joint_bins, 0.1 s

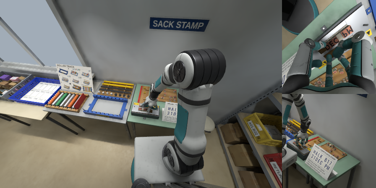R joints -9 22 129 18 31 6, 446 101 110, -3 16 -99, 97 -22 -7, 29, tips 0 -27 146, 26 -9 109, 12 17 146, -12 17 146, -26 -8 108. Torso joints 731. Base. Camera 17 185 851, 62 -2 -78, -3 -100 0

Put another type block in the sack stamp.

133 134 117 123 133 122 47 128 128 128 128 128 128 128 128 128 128 128 128 128 128 128 128 128 128 128
